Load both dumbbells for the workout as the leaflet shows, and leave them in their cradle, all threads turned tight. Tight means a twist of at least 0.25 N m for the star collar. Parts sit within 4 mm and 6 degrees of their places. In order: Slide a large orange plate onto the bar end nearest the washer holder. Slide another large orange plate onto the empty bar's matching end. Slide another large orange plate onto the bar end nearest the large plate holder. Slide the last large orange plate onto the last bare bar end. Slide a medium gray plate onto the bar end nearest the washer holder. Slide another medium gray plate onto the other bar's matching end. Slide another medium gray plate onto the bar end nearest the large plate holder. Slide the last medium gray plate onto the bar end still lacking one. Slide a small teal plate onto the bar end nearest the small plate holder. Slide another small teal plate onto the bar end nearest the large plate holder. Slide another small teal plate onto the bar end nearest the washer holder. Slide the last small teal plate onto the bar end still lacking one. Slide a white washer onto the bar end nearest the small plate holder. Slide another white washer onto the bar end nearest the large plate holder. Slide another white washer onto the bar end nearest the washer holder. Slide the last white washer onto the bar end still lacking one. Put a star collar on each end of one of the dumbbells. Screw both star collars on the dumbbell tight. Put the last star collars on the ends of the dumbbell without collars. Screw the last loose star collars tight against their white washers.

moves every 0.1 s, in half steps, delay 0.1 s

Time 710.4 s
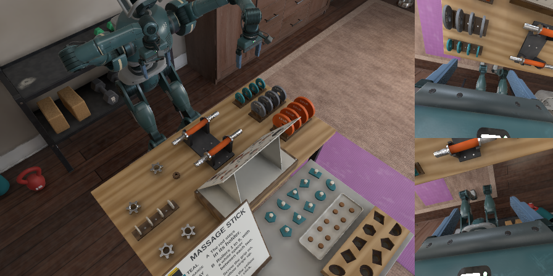C552 R444712508501600500426501432110e375671478 L542718528500600499426500433110e530676601

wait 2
L496502496498498502500
L492504490492494506500
L486506482488490510500
L480506476484486514500e504502504
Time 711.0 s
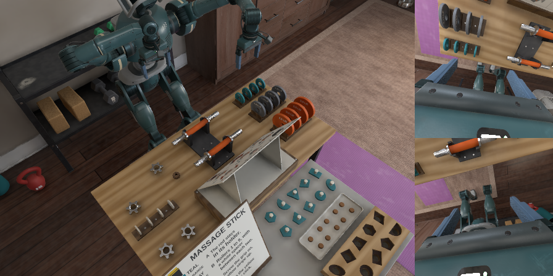C552 R444712508501600500426501432110e375671478 L541719526497600495428495431110e530677601

L474504468480482520500e502500508
L468502462478476524500e504504512
L462500456474470530500e508508514
L460492452472464536500e510510516
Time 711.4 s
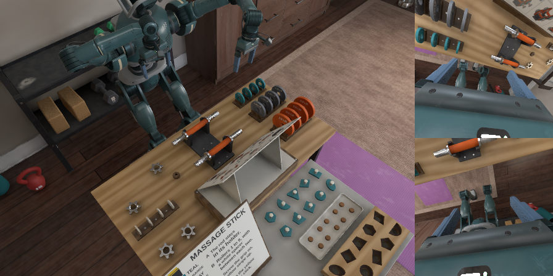C552 R444712508501600500426501433110e375671478 L534719517481595476445470422110e532678604

L460484448472460544500e510512518
L458474444472454552500e510514520
L464462442472448560500e510514522
L472450442474444566500e510514524
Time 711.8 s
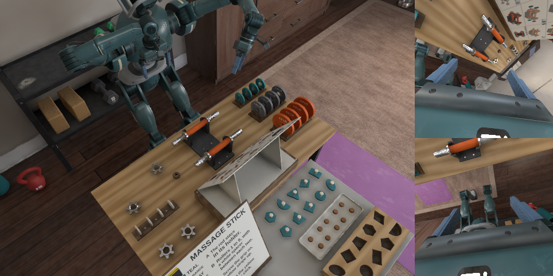C552 R444712508501600500426501433110e375671478 L526715507464580452483444419110e533680607

L484440446476440576500e512516526
L500434450478438584500e512518528
L520430456482436590500e512520526
L540430464485436596500e510518528
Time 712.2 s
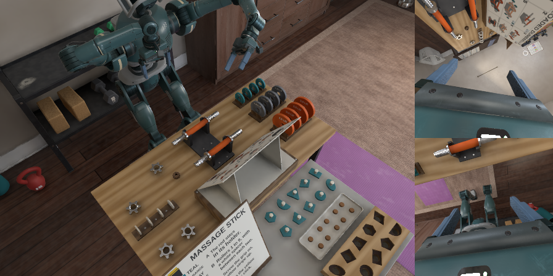C552 R444712508501600500426501432110e375671478 L524702496456545423552442437110e535683612

L560436472487434604500e510520530
L582450484491434610500e508518530
L600466497491434614500
L612488511493436614500
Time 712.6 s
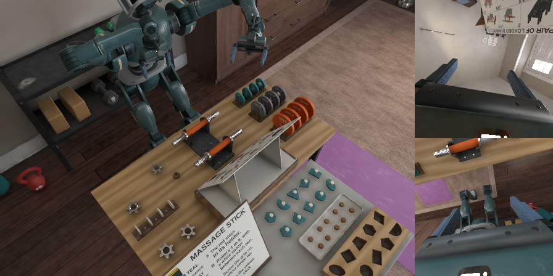C552 R444712508501600500426501433110e375671478 L542689491484507402598513485110e538688619

L622512525493436618500
L622536539493434618500
L612562551493434612500
L602586565495432612500
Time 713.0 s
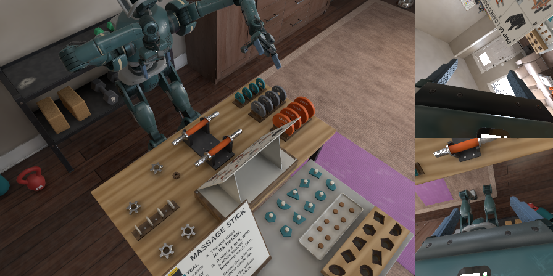C552 R444712508501600500426501433110e375671478 L564694498523504403560578518110e538691624

L586604576497434606500e502518526
L566614586497434600500e500512526
L546616592499432596500
L541612596495428596500
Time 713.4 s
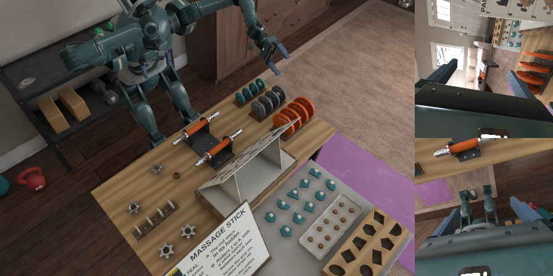C552 R444712508501600500426501432110e375671478 L582720518556538426466592521110e539696632

L532600592488428592500
L520590586488428588500
L502580580492432578500
L488572572494436570500
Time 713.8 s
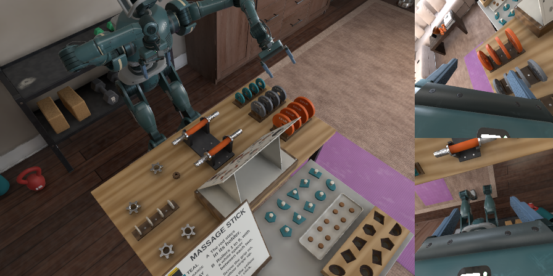C552 R444712508501600500426501433110e375671478 L586740536552570452416550481110e539700636

L482562564496442562500
L476550556498450554500
L472542550502456546500
L474532542502464538500
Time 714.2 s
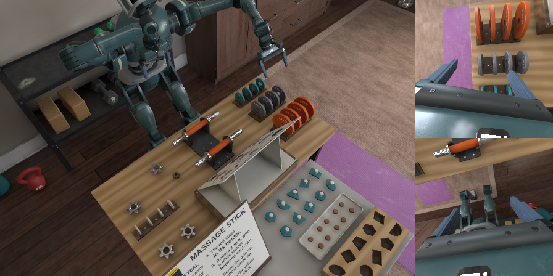C552 R444712508501600500426501433110e375671478 L582751548537586466415517450110e539702638

L478522530502472530500
L482516522502478524500
L488510514502486516500
L494506508502492508500
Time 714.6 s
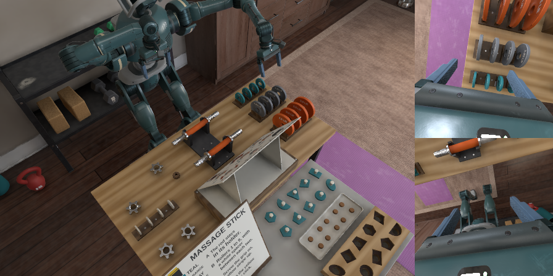C552 R444712508501600500426501433110e375671478 L577755554523594474425500434110e539703639

hold
hold
L500500500
B503497500
B509492500
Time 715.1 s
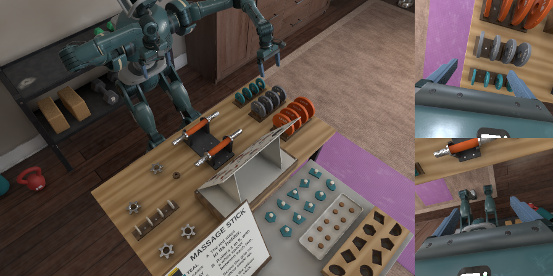C552 R444711507501600500426501433110e375671477 L577756554523594475426500433110e539703639

B517485500
B524479500
B530473500
B534469500
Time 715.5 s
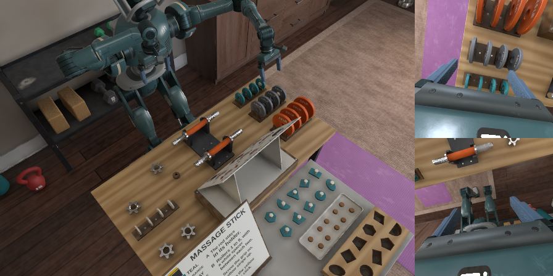C552 R444712495501600500426501433110e375671465 L577756542523594475426500433110e539703626

B537466500
B538466500
B538467500
B536468501
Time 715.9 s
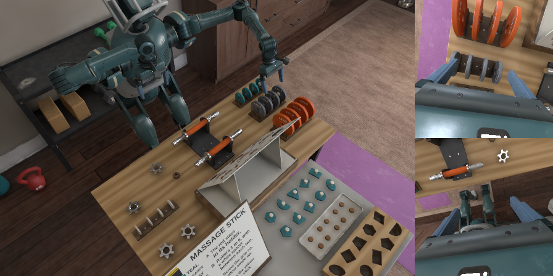C552 R444712473501600500426501433110e375671443 L577756520523594475426500433110e539703604

B532471501
B527475500
B521481500
B514487500
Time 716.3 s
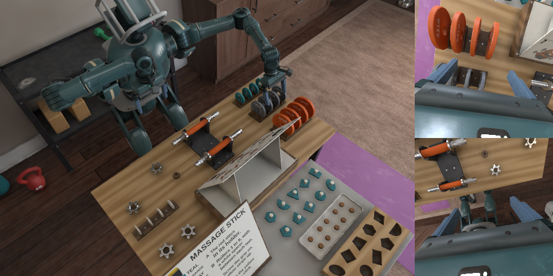C552 R444712456501600500426501432110e375671426 L577756503523594475426500433110e539703588

B507494500
hold
hold
hold
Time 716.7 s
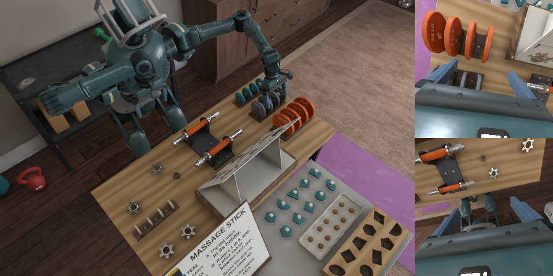C552 R444712454501600500426501432110e375671424 L577756501523594475426500433110e539703586

hold
R486516474 L514520484500500500460
R470534448 L526540470500500500460
R456554420 L530548460500500500460
